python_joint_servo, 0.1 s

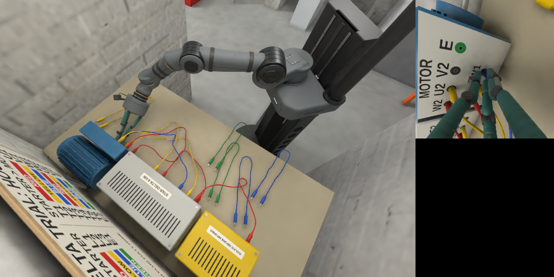R joints -17 37 81 51 -82 -59 -76, 857 56 63, 64 58 -51, 40 -81 -43, 16. Torso joints 817. Base. Camera 586 518 831, -13 -43 -90, -97 25 3
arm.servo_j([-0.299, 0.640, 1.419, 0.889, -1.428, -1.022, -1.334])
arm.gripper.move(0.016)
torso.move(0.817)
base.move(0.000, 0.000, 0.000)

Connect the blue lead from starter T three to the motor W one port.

arm.servo_j([-0.308, 0.653, 1.412, 0.902, -1.424, -1.025, -1.342])
arm.gripper.move(0.030)
